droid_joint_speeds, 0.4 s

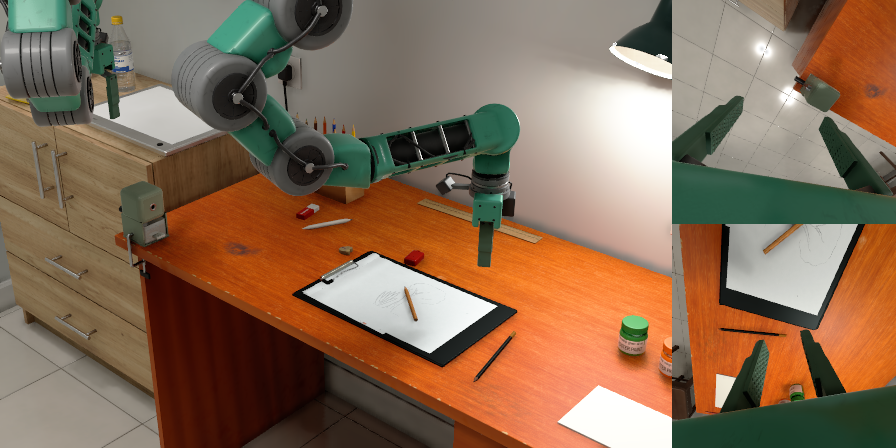R joints 33 -52 79 63 145 109 6, 300 -427 147, 0 0 -100, 96 29 0, 42. L joints 35 -41 81 69 126 140 91, 323 463 279, 0 0 -100, 0 -100 0, 104. Torso joints 425. Base. Camera -1172 -919 998, 79 42 -45, 47 -88 -1

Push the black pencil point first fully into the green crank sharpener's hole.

[0.29, 0.05, -0.12, -0.19, 0.18, -0.36, -1.52, 0.60, 0.00, 0.00, 0.00, 0.00, 0.00, 0.00, 0.00, 0.00, 0.000, 0.000, 0.000, 0.000]
